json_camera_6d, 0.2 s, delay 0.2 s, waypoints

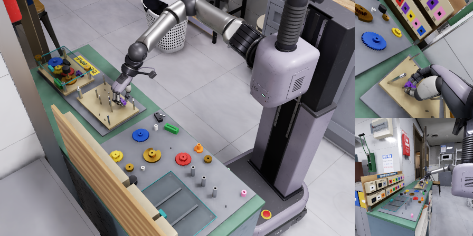R -206 -65 1424, 0 68 73, -74 50 -46, 9, tips 13 29 104, 19 52 105, 6 51 105, -9 36 47. Base. Camera 1054, 0 -68 -74
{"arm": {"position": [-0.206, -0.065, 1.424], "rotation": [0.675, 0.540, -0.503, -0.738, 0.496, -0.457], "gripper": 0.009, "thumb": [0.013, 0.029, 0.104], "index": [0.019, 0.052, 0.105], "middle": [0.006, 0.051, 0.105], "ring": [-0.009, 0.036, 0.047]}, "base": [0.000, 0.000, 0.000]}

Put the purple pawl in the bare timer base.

{"arm": {"position": [-0.207, -0.064, 1.425], "rotation": [0.664, 0.549, -0.507, -0.748, 0.489, -0.449], "gripper": 0.000, "thumb": [0.014, 0.042, 0.100], "index": [0.019, 0.047, 0.103], "middle": [0.005, 0.044, 0.102], "ring": [-0.008, 0.035, 0.047]}, "base": [0.000, 0.000, 0.000]}
